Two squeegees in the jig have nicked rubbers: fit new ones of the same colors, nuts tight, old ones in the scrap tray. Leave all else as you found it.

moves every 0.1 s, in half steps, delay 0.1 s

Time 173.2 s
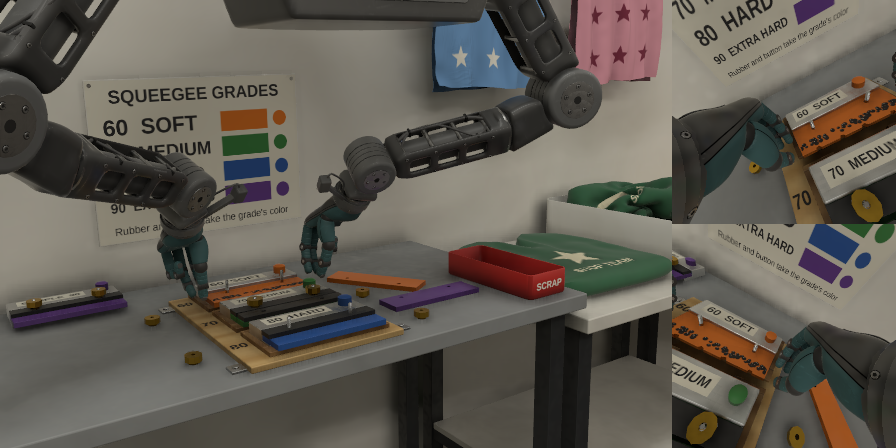C512 R490585556485599491449500586014t515532625i524561625m506561625r490540566e596513555 L441584529514599509551501414013t515467624i524439626m506439626r490460566e414508423

R494512499 L507512504
R490504497 L510504506
R492502493 L511502504501500498500i500499500
R495502492
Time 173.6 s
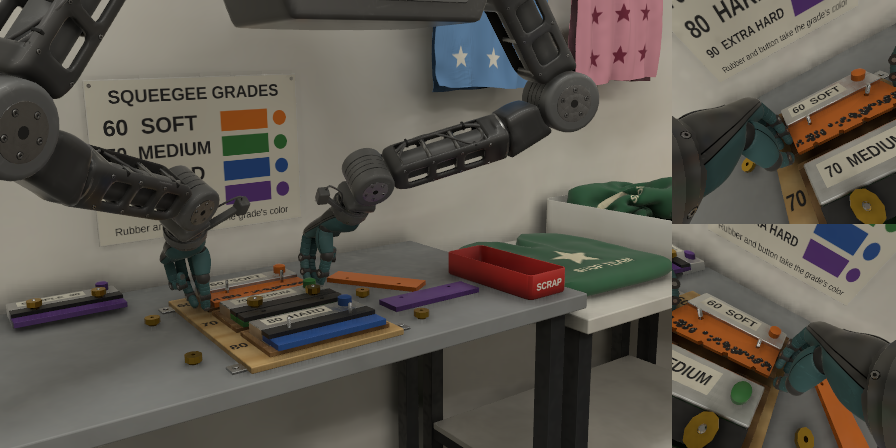C512 R489590556485599492450500586013t515532625i523559625m506561625r490540566e595515554 L442589530514599510551501414012t515467624i524440625m506439626r490460566e416510424

R497498493 L505498499i500498501
R499490495 L505490499
R498474496i501503501 L504474500i501498501
R497460498 L503458502
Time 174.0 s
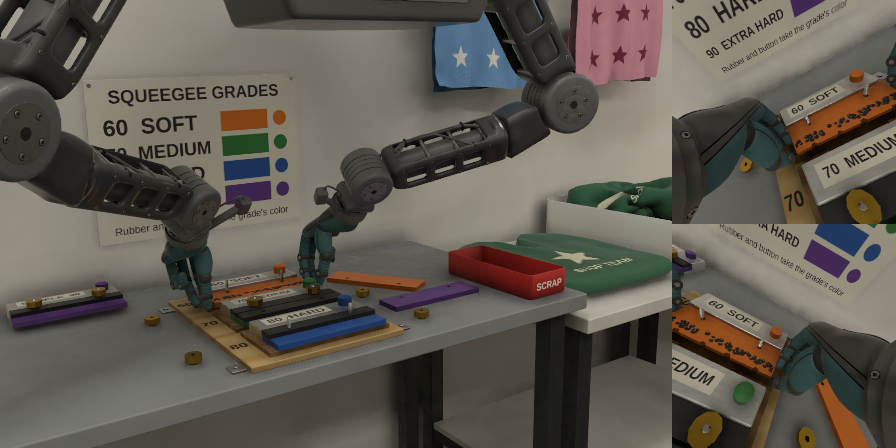C512 R489590555486599492450500586013t515532625i523560625m506561625r490540566e594515553 L442589530514598510552501414013t515467624i523440625m506439626r490460566e416510424

R496456500i502502501e506492513 L503454502i501498500
R497462498 L504462500
R497476498 L503476502
R497488498
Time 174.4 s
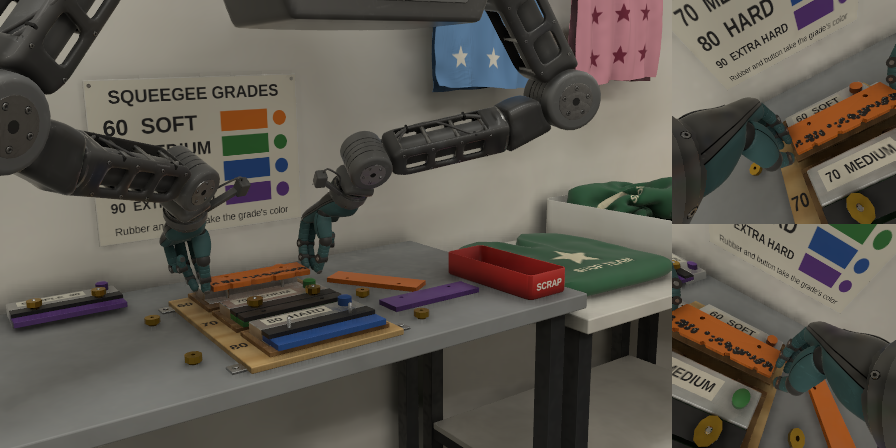C512 R488582555486599492450500586014t515532625i524561626m506561625r490540566e596513555 L442581530514599510552501414013t515467624i523439625m506439626r490460566e414508423

L506496501
R497496498 Li502498501
Ri501501500
hold
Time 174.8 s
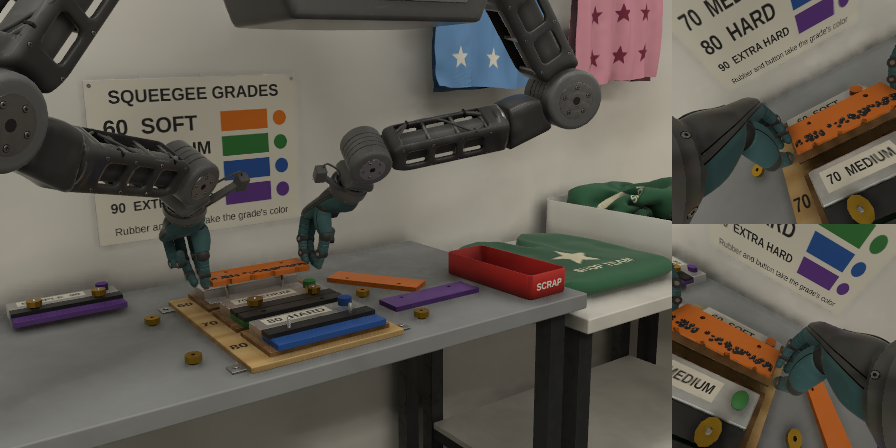C512 R489581555486599492450500586014t515532625i524561626m506561625r490540566e596513555 L442580530514599510552501414013t515467624i523439625m506439626r490460566e414507422

Li501499500
Ri501502500
hold
hold
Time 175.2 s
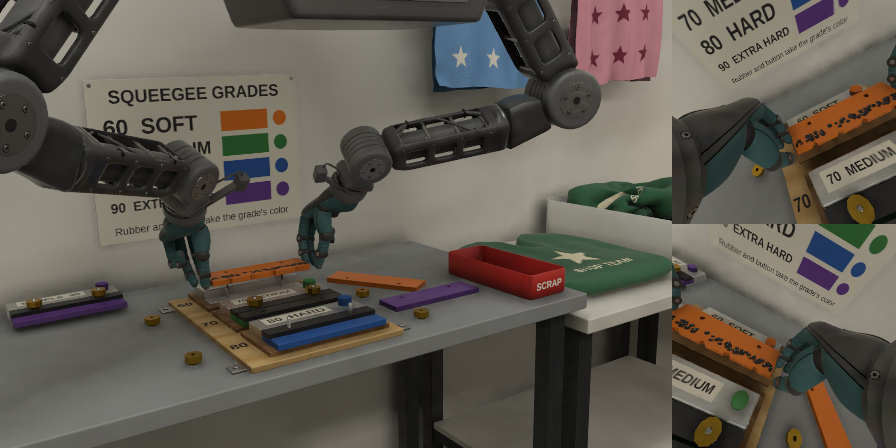C512 R489581555486599492450500586013t515532625i524560625m506561625r490540566e596513555 L442580530514599510552501414013t515467624i524439625m506439626r490460566e414507422

Ri501502501
R493498496 L502498501
R486496496i501502501 L495498501
R469496498499498502500 L478498501e479490504
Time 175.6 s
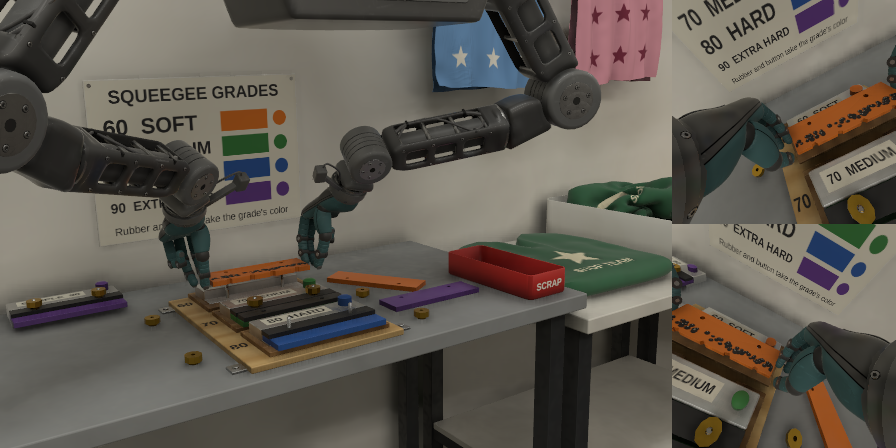C512 R488581555486599492450500586014t515532625i524561626m506561625r490540566e596513555 L442580530514599510552501414013t515467624i524439625m506439626r490460566e414507422

R439496501 L451498503500500500500e465480504
R416498501 L425498504e454470503
R401496501499498502500 L412498503501498498500e451464503
R411498500i501502500 L421498504
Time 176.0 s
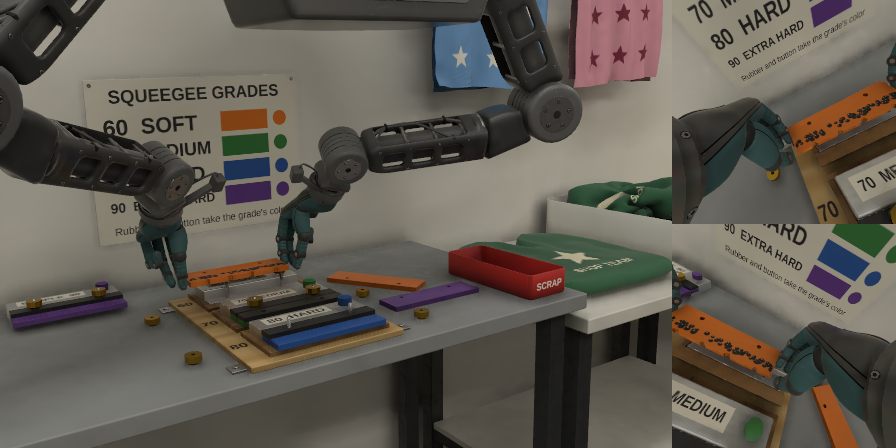C512 R477581556486599492449500586014t515532625i524561626m506561625r490540566e588518554 L430580530514599510552501415013t515467624i524439625m506439626r490460566e408504423

R437498500 L447500503
R464504497 L475504503
R486512496 L496512502
R493516496499498502500 L503516502i501498501
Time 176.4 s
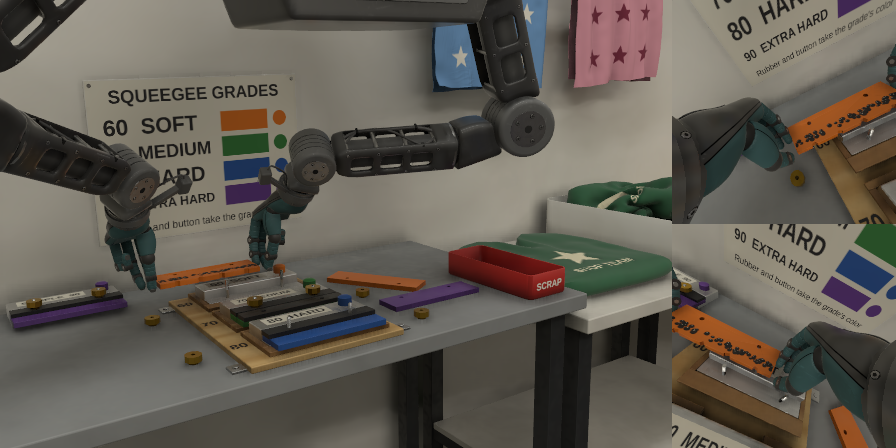C512 R466582556486599491449500586014t515532625i524561625m506561625r490540566e577524553 L420581530514598510553501415013t515467624i524439625m506439626r490460566e402499423

R496516495 L506516501
R498512496 L506514501
L504508500
R498500499 L499502497
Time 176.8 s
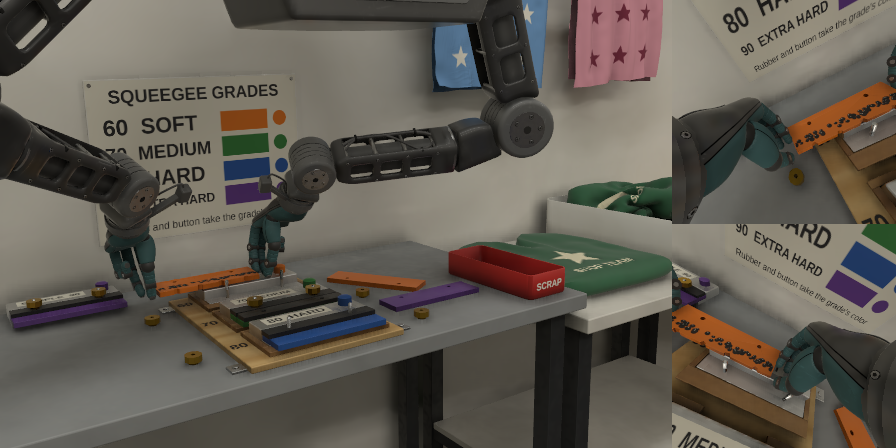C512 R466585556486599491449500586014t515532625i524561625m506561625r490540566e576524552 L420584530514598510553501415013t515467624i524439626m506439626r490460566e403500424

R504500500 L489498491i501499500
R508500502 L481498489
R507498504i500499500 L483500490
R503494502 L490496494i499501500
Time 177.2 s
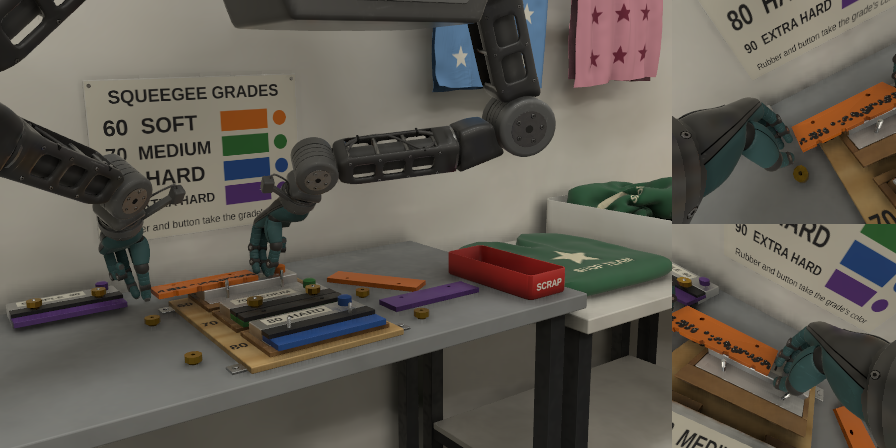C512 R467585556485598491448500586015t515532625i525563626m506561625r490540566e577524552 L418584529515598510552501415014t515467624i525438626m506439626r490460566e402499423

R502486501i499498500 L498486496
R498480499t500491500i499509500m500510500 L499476490499502502500
R491478495501500498500t500479500i499521500m500522500 L496472472497506505500
R475482487502500497500t500478500i500521500m500522500e471508499 L490472447497510510500
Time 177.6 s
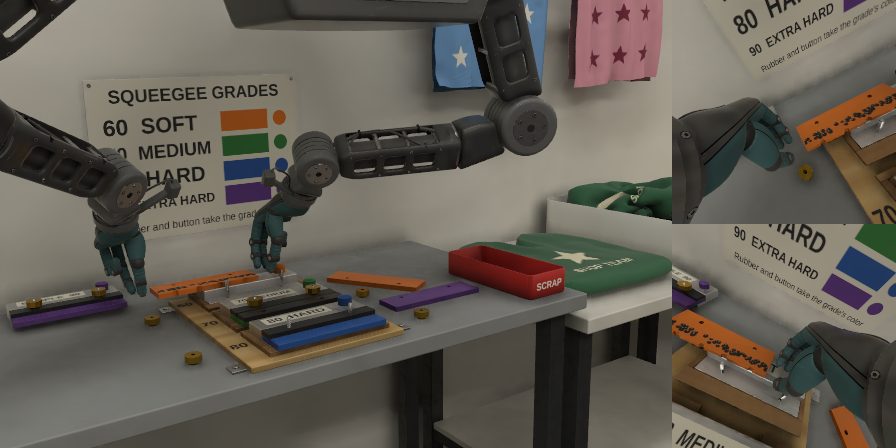C512 R467582557485598491448500586025t515527625i524567626m507567625r490540566e578523553 L417580527514599510552501414013t515467624i524439626m506439626r490460566e400496422

R447486472504500493500e436520487 L487474417494514513500
R419490463507500488500e403526472 L485474400492518516500
R399488451508500486500i500502500e378526459 L485474397491520515500
R395488449508500486500e371516458 L486478415492516514500
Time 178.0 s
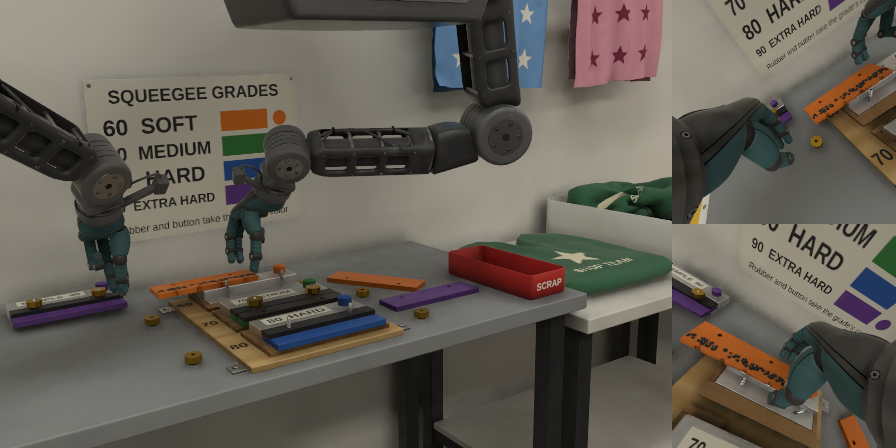C512 R456580551491599494448500586061t515509625i524584626m507585625r490540566e566527550 L414575511505600505542502409013t515467624i524439626m506439626r490460566e394481415

R406488455508502486500e380506463 L492486444495510509500
R427492466506502490500 L499494471498506503500
R457494479504500493500 L499498490
R480498490
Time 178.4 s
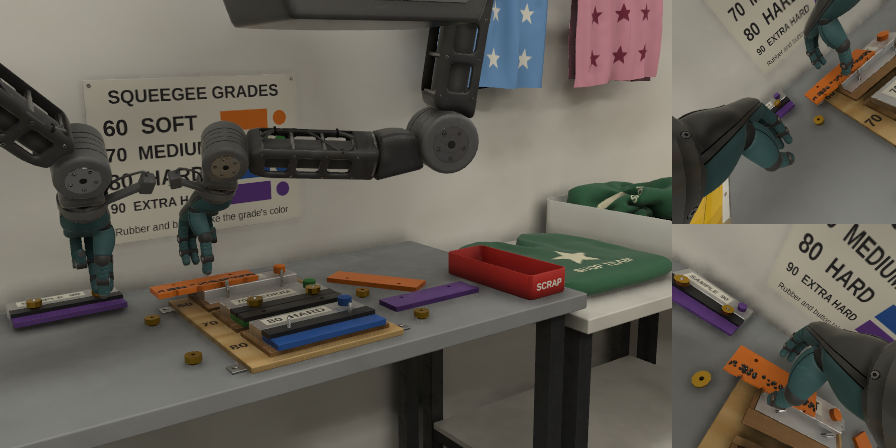C512 R438577543499600499449500586062t515508625i524585626m507585625r490540566e543528543 L412573500500600502536502407013t515467624i524439626m506439626r490460566e388467415

hold
hold
L500500500
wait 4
R498502499
R497506501500498500500
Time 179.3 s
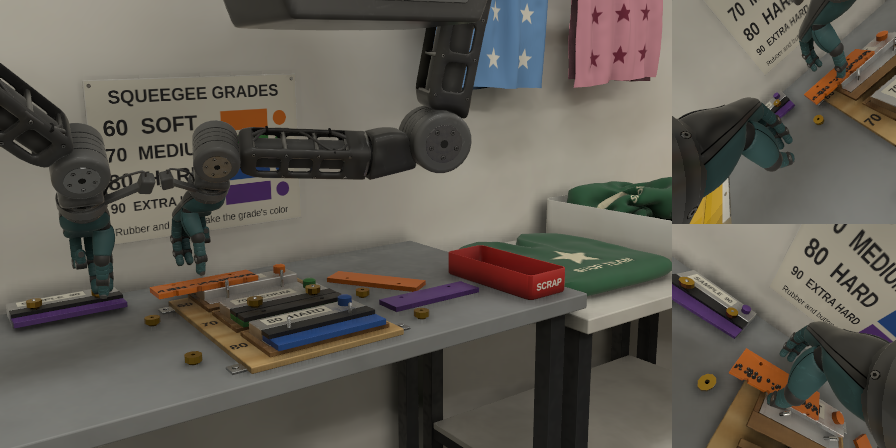C512 R437577542500600500449500586062t515508625i524585626m507585625r490540566e540528541 L412573500500600501536501407013t515467624i524439626m506439626r490460566e388466415

R496518502
R496532502500498500500
R497542501
R498542499500498500500t500506500i500495500m500494500
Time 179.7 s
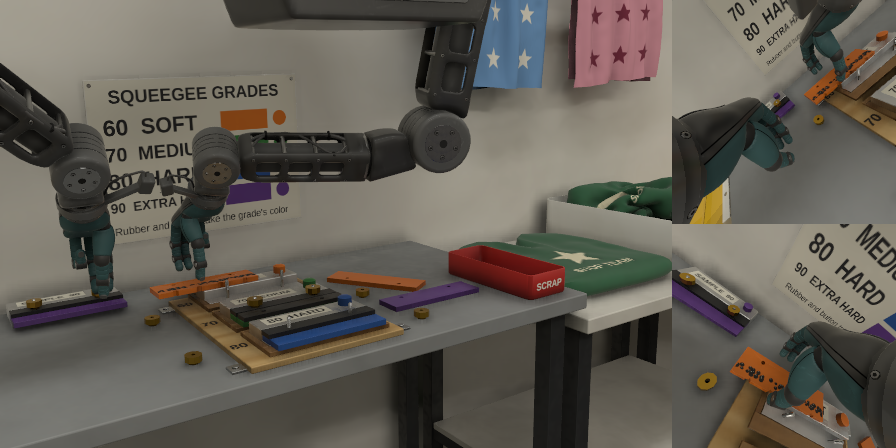C512 R437581543500600500448500585062t515508625i524585626m507585625r490540566e539528541 L412573500500600501536501407013t515467624i524439626m506439626r490460566e388466415

R500528500t500512500i500489500m500488500
Rt500511500i500489500
R500502500t500504499i500498499m500498499
Rt501510498i499498499m500497498r500500498
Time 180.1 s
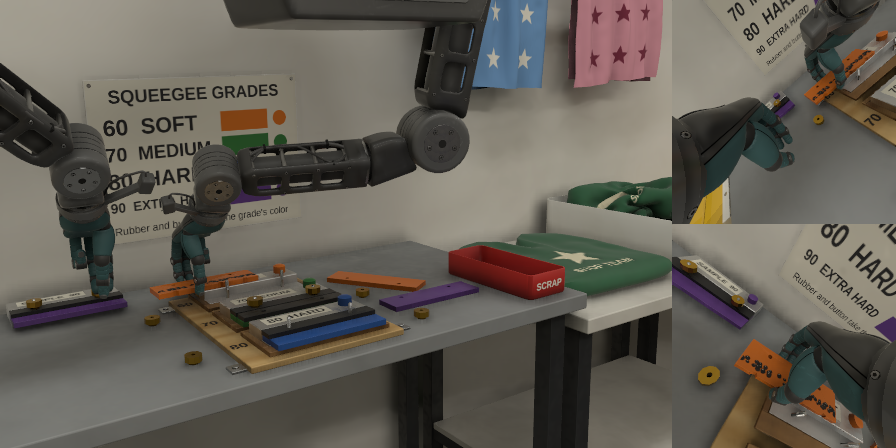C512 R436586542500600500447500585047t515515625i524578626m507577626r490540566e539528541 L412573500500600501536501407013t515467624i524439626m506439626r490460566e388466415

Rt501518497i499494499m499494498r500500497
Ri499492499m499492498r500500497
R500498500t501518497i499490499m500489498r500500497
R500494500i499489499m500489498r500500497
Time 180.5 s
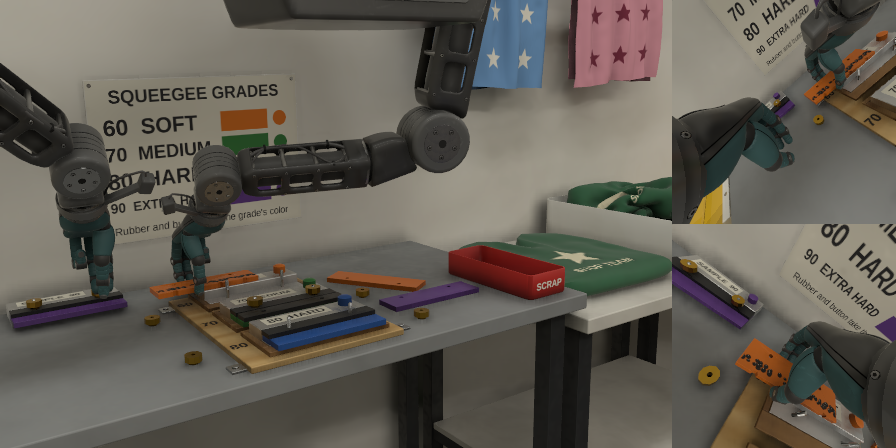C512 R436587542500600500447500585045t515517624i523578625m506577625r490540563e539528541 L412573500500600502536501407013t515467624i524439626m506439626r490460566e388466415

R500478500t501518497r500500497
R500462500i500491499r500501497
R500450500
R506452501500502500500r500501498e503500507
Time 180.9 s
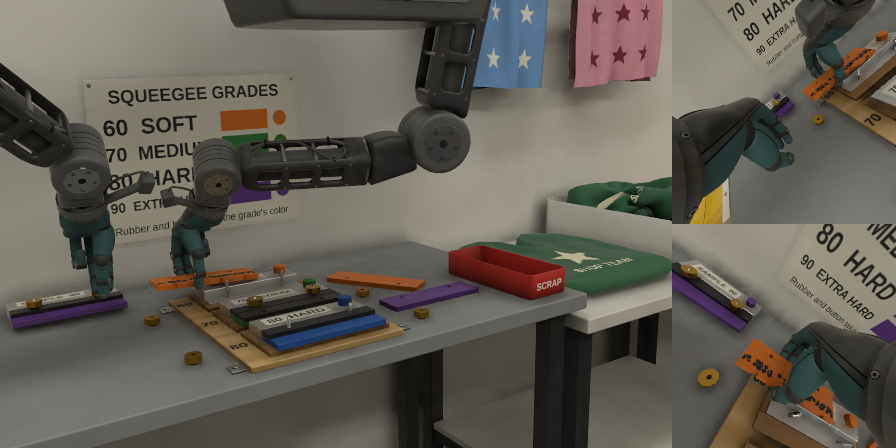C512 R436584542500600500447500585045t515517624i523577626m506576625r490540560e539528541 L412573500500600501536501407013t515467624i524439626m506439626r490460566e388466415

R525466506500508500500
R548484510501516498500r500501498
R580496515501526498500
R602498517500534500500
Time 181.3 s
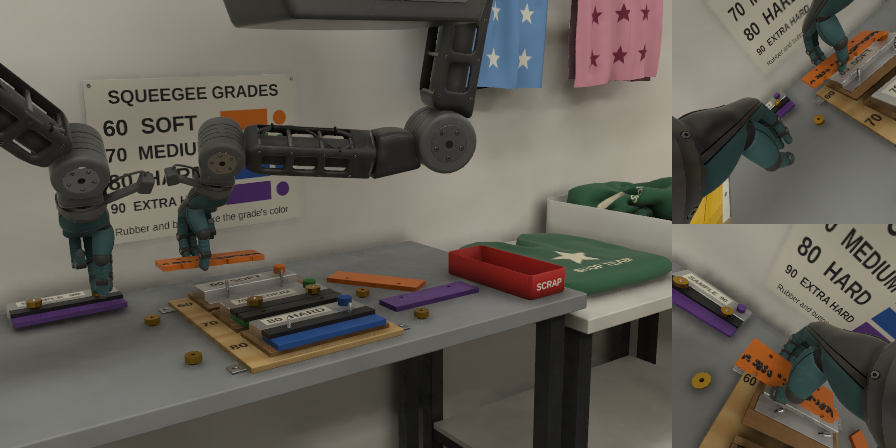C512 R441576544500600500452500588045t515517624i524577626m506576625r490542557e543528541 L412573500500600502536501407013t515467624i524439626m506439626r490460566e388466415

R616500521500538500500e588502490
R619500523500540500500e587496492
R617498523501540498500e585492491
R617498524501540498500
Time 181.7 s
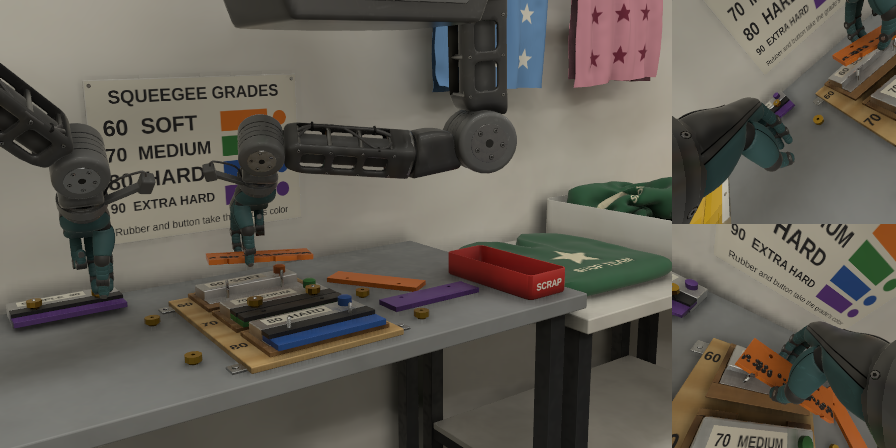C512 R463576547500600500475500597045t515517624i524577626m506576625r490542556e560529539 L412573500500600502536501407013t515467624i524439626m506439626r490460566e388466415

R617498523501538498500 L500500500499500502500
R617498524501538498500
R618498522501540498500e582472488
R618498522500540500500e581468493
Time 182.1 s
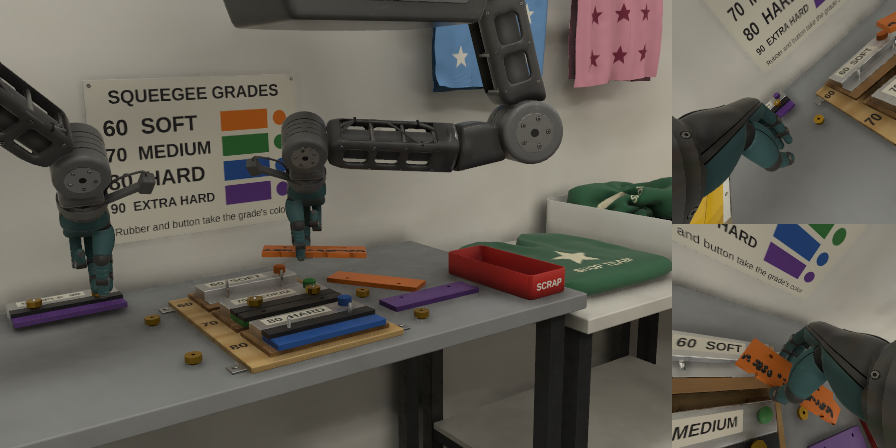C512 R486575552500600500502500600045t515517624i524577626m506576625r490542556e577525536 L412573500499600501536501407013t515467624i524439626m506439626r490460566e388466415

R617498523500540500500e581462493
R617500524501538498500e578458491
R618500522499538497500e575452492
R618498522499538497500e574448493
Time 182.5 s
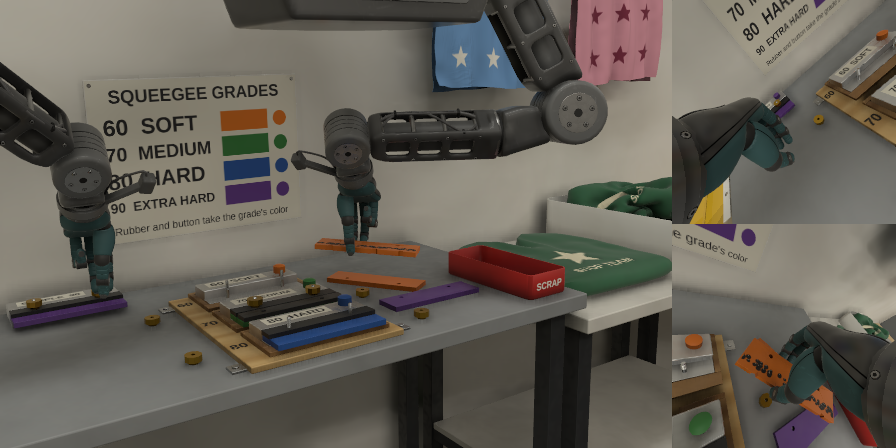C512 R510575557500600500529500596045t515517624i524577626m506576625r490542556e594518535 L412573500499600501536501407013t515467624i524439626m506439626r490460566e388466415

R617496524501540498500e572444497
R617498524501540498500
R617498524500540500500
R618498522500538500500
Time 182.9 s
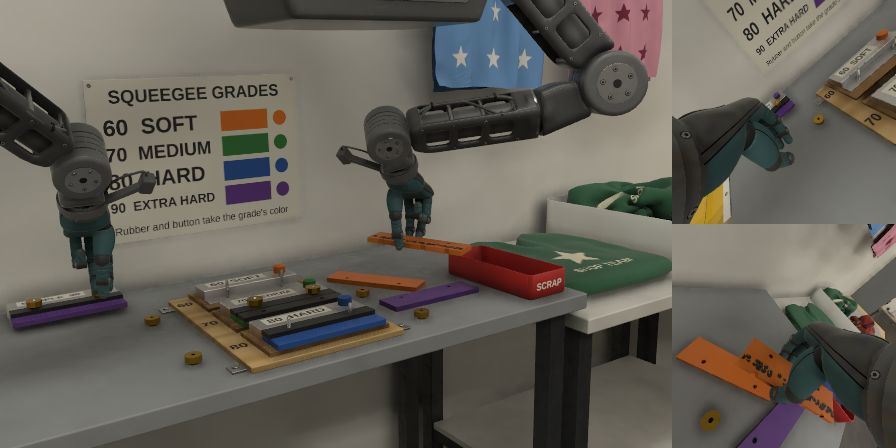C512 R530574561500600500551500586045t515517624i524577626m506576625r490542556e608506534 L412573500499600501536501407013t515467624i524439626m506439626r490460566e388466415

R618498522501538498500e558428505
R615498522501538498500e552426506
R610498522501538498500e545428503
R598498519500534500500
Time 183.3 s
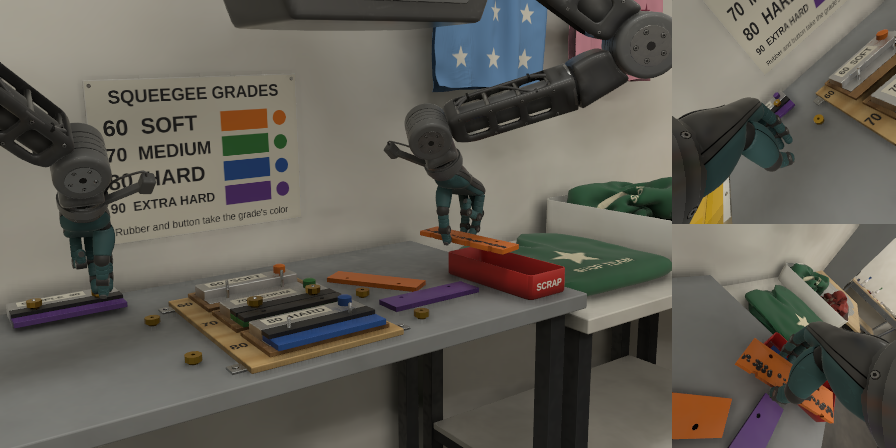C512 R557574566500600500574500567045t515517624i524577626m506576625r490542556e621492534 L412573500499600501536501407013t515467624i524439626m506439626r490460566e388466415

R571498515498524499500
R541498509501512498500
R517498503501504498500
R504500500501502498500
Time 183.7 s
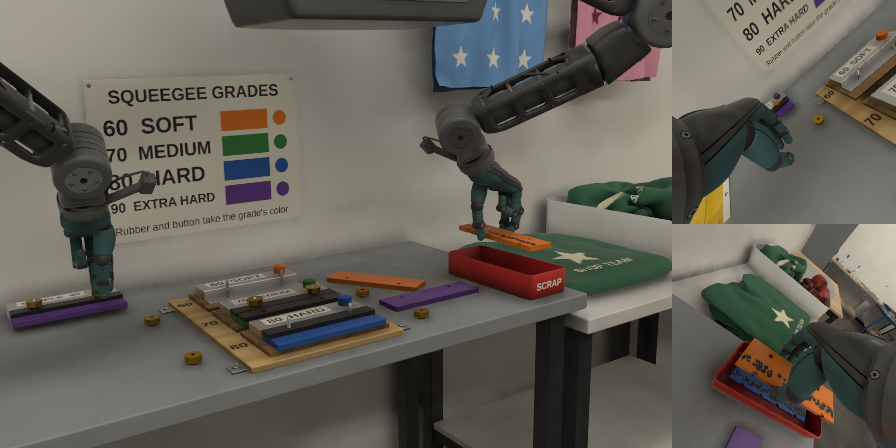C512 R572574569500600499584500554045t515517624i524577626m506576625r490542556e626481533 L412573500499600501536501407013t515467624i524439626m506439626r490460566e388466415

hold
hold
hold
hold
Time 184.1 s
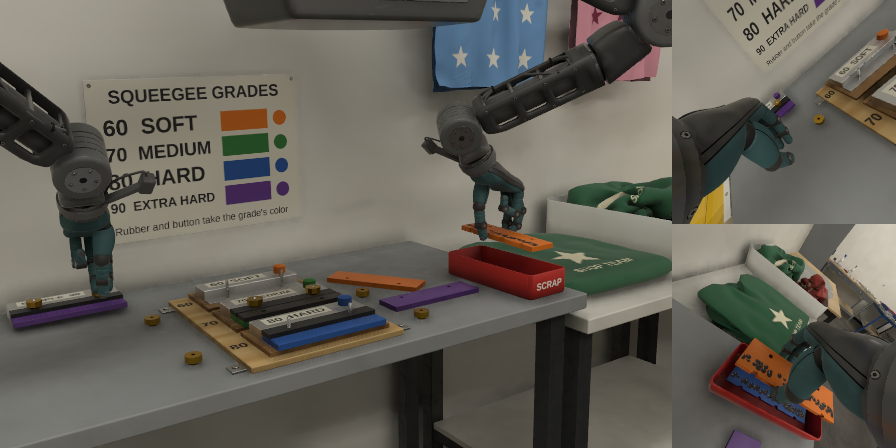C512 R573574569501600500585499552045t515517624i524577626m506576625r490542556e626481533 L412573500499600501536501407013t515467624i524439626m506439626r490460566e388466415

R502500497 L507500504500502500500t500506500i500495500m500494500
R505502496 L519502511500504500500t500518500i500483500m500483500
R507506492506502501500 L544504529500510500500t500523500i500478500m500477500
R507514492514502504500 L568506546500514500500
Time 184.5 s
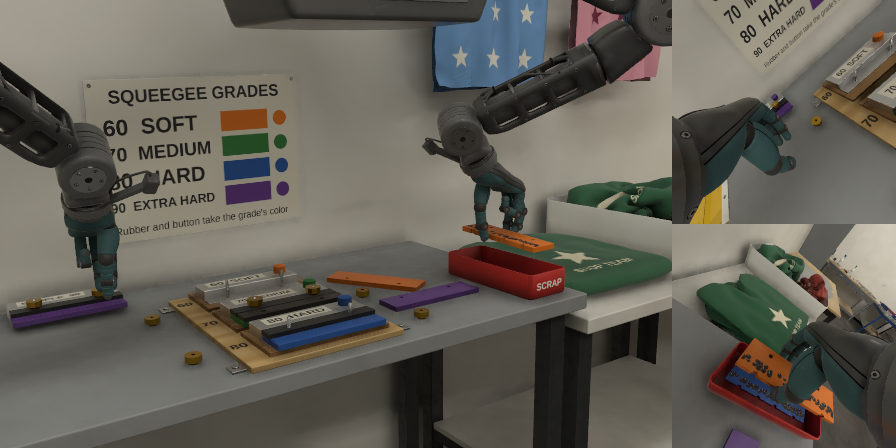C512 R573574568501600500585499552045t515517624i524577626m506576625r490542556e626481533 L414573502499600501534501406036t515479625i524427626m506427626r490460566e389468415

R505524491524502507500e496504479 L586506559500520500500
R503532495530500509500e493510477 L596506565500522500500
R500532496531500507500e490516473 L599506569500524500500
R500530496528500508500e489516472 L599506569501524498500
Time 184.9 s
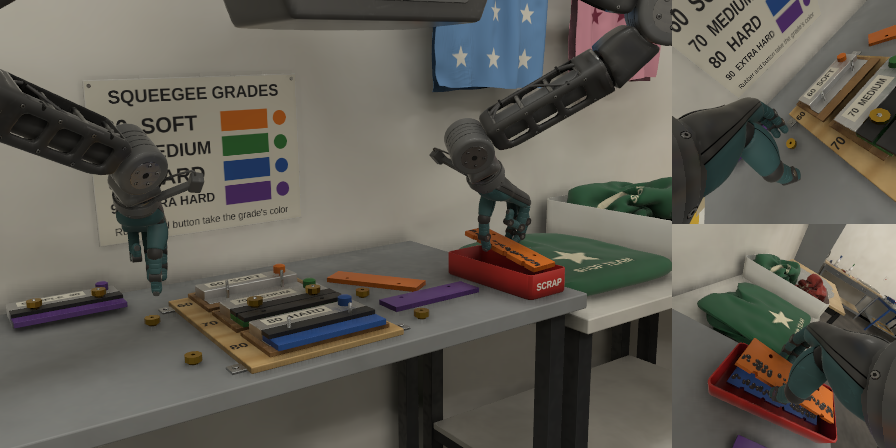C512 R574579567496598517586494551045t515517624i524577626m506576625r490542556e626482529 L432574513499600501521501402061t515491624i524416626m506415626r490460566e397485415

R500520496520500505500e491512480 L599508569501524498500e543590549
R501512498511500504500t500514498i499493499m500493498r500501500 L597508568500522500500e543584556
R500504500t500505500i500498500m500497500r500501500 L599506569500522500500
Rt500499500i500501500m500501500r500499500 L599506569500522500500
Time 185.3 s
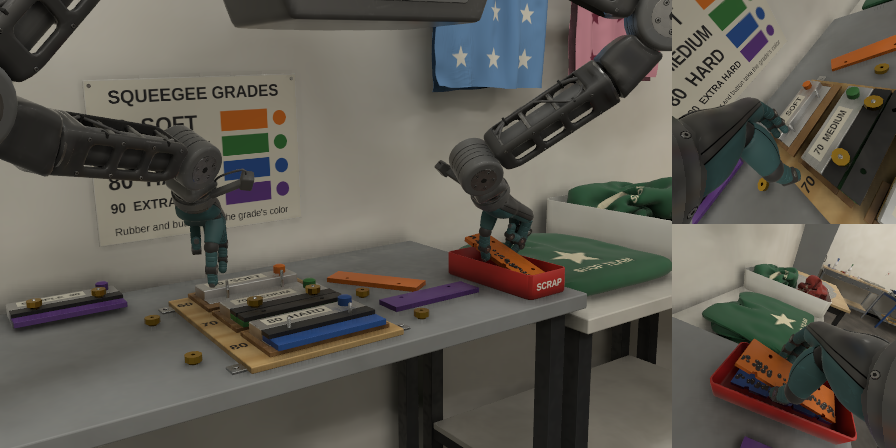C512 R574583567493595529586491550045t515516624i524577626m506577625r490543556e624484525 L451576527499600501505501400061t515491624i524416626m506415626r490460566e406503424

Rt500497500i500503500m500503500r500499500 L600506567500524500500
R500498500t500496500i500505500m500505500 L598508566500524500500
R501492503492500498500 L598506566500524500500
R501482503484500495500i500502500m500502500r500499504 L598508566500522500500e549546585
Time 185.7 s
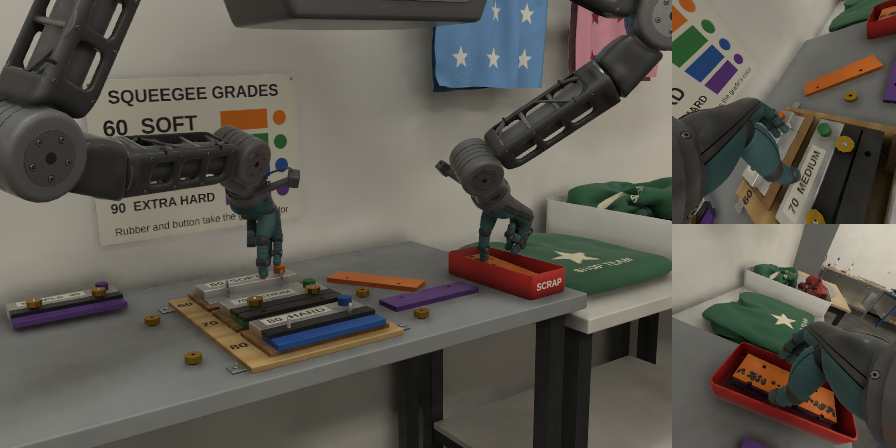C512 R574583567493595529586491550053t515512625i524581626m507581626r490542556e624484525 L471577540499600501489500401061t515491624i524416626m506415626r490460566e417517438

R500466507472500492500t501500500r500499505 L599506569501522498500
R500458507461500491500r500499505 L597506568501522498500
R512460507463500492500t500501500r500499506 L599506569501524498500
R526472504474500493500e519460546 L598508566500522500500
